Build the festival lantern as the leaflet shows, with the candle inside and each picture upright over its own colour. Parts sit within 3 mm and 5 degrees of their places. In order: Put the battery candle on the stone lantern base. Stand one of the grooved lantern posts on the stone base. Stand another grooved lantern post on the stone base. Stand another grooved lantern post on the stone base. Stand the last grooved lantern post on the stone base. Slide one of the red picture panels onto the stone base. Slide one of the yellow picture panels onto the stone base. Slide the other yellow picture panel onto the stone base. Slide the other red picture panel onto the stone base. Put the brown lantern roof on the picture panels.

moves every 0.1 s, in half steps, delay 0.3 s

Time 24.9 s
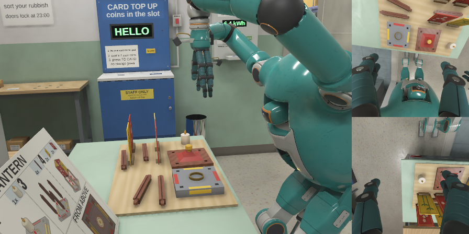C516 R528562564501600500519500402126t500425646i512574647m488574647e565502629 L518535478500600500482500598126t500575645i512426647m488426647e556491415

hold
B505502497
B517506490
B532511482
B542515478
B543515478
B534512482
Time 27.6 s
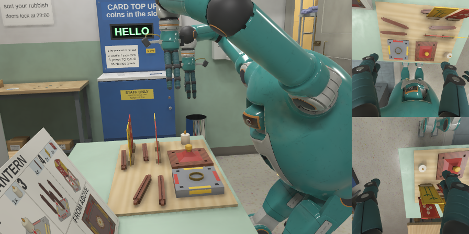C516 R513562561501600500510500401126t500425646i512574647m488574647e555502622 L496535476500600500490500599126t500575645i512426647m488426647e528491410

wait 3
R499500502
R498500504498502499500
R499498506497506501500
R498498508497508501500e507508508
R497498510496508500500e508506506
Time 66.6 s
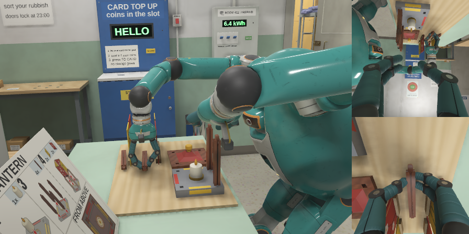C516 R471605484501600499401501489011t500487644i512515646m488515646e495533554 L518551417489549586401499488032t500525645i512476647m488476647e599511363

R501430420437502497500
R516440421430502496500e501532550
R531450431428502495500e504546558
R543456439427502494500e507562560
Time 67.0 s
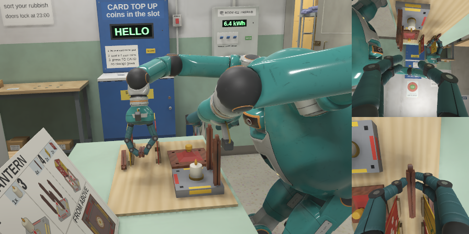C516 R471589469503593465400499491011t500487644i512515646m488515646e495533559 L518551417489549586401500488032t500525645i512476647m488476647e599511363

R550462442426502496500
R557468446426502496500
R567474453427502494500
R578486466429500493500
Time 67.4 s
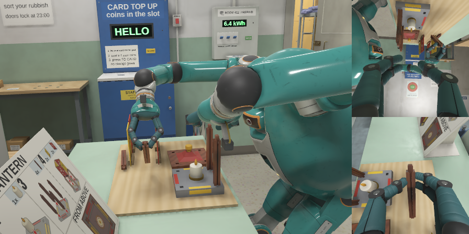C516 R479578454504562422400498493011t500487644i512515646m488515646e497545571 L518551417489549586401500488032t500525645i512476647m488476647e599512363

R585494479437500495500
R573500488450500497500
R554502492465500498500
R530502495481500497500
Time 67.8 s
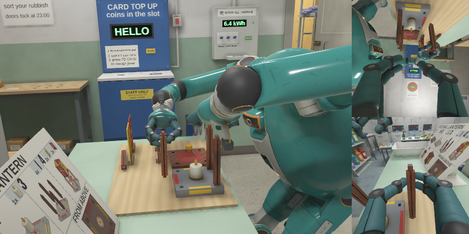C516 R495572446505516401400499495011t500487644i512515646m488515646e503568577 L518551417489549586401500488032t500525645i512476647m488476647e599512363

hold
Rt500529483i500475488
hold
hold
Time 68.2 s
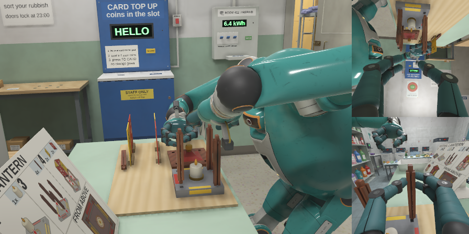C516 R502572445505499400400500495011t500487644i512515646m488515646e508579577 L518551417489549586401500488032t500525645i512476647m488476647e599512363

R500500500
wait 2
R499510502
R501518503
R501522503
R499522502
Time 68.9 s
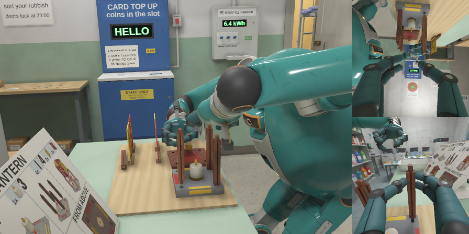C516 R502572445505499400400500495011t500487644i512515646m488515646e509580577 L518551417489549586401500488032t500525645i512476647m488476647e599512363

R500522500
R500518500
R500512500
hold
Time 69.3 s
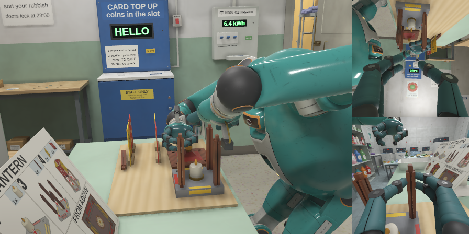C516 R502577445505500400400500495011t500487644i512515646m488515646e512586576 L518551417489549586401500488032t500525645i512476647m488476647e599512363

R500504500500500500500
hold
hold
Rt500522489i500481492m500480491
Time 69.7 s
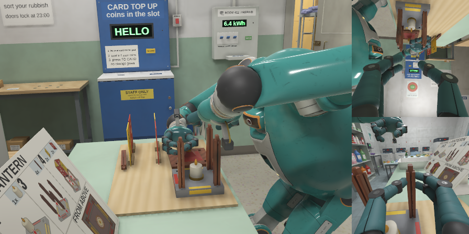C516 R502578445505499400400500495011t500487644i512515646m488515646e514588576 L518551417489549586401499488032t500525645i512476647m488476647e599512363

Rt500508497i500493498m500493498
R500502500t500499500i500501500m500501500
Rt500498500i500502500m500502500
Rt500497500i500503500m500503500
Rt500497500i500504500m500504500
Rt500493500i500506500m500506500
Rt500493501
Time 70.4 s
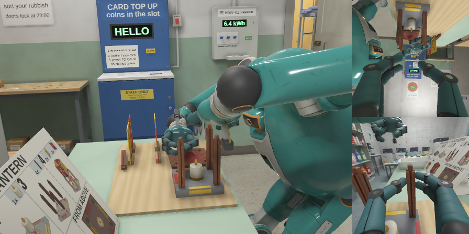C516 R502578445505499400400500495016t500484645i512518646m488517647e514588576 L518551417489549586401500488032t500525645i512476647m488476647e599512363

hold
hold
hold
Rt500499500
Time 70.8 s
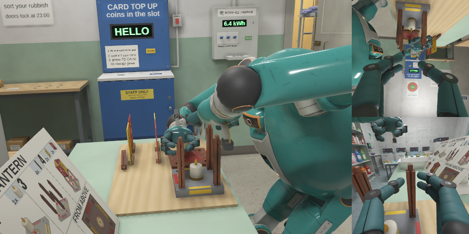C516 R502579445505499400400500495029t500477645i512523646m488523647e514588576 L518551417489549586401500488032t500525645i512476647m488476647e599512363

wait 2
R499490520
R492480538502500501500t500496500i500504500m500504500
R461472536515498510500t500487500i500513500m500513500
R427470519529498517500t500480500i500520500m500521500e448408509
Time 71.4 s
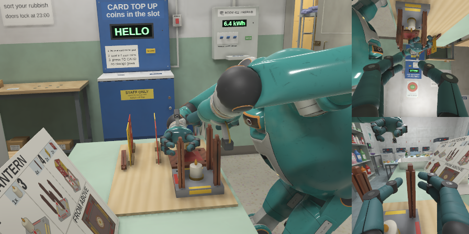C516 R502578447505499400400500495031t500475645i512524646m488524647e514587578 L518551417489549586401500488032t500525645i512476647m488476647e599512363

R398468502541496525500t500475500i500525500m500525500e438386481
R381472495548496529500t500477500i500523500m500523500
R376474501552494531500
R377484516554494530500
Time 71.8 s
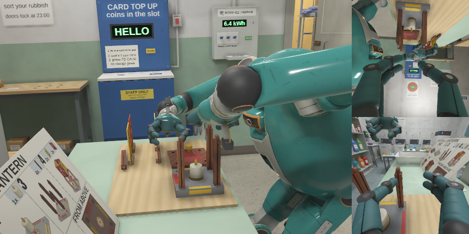C516 R488572452505519402401489492070t500456646i512543647m488543647e505571580 L518551417489549586401500488032t500525645i512476647m488476647e599512363

R390496540552492529500
R398510562550490526500
R407522576547488522500
R412526583545488521500e493448470
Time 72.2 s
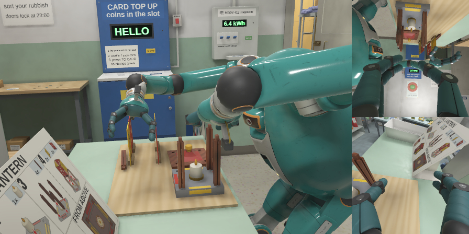C516 R461570456502556417406472479099t500441646i512557647m488557647e497550568 L518551417489549586401500488032t500525645i512476647m488476647e599512363

R415528587544486520500e495452466
R423530589543486517500
R442538596534490513500
R461546606526492511500
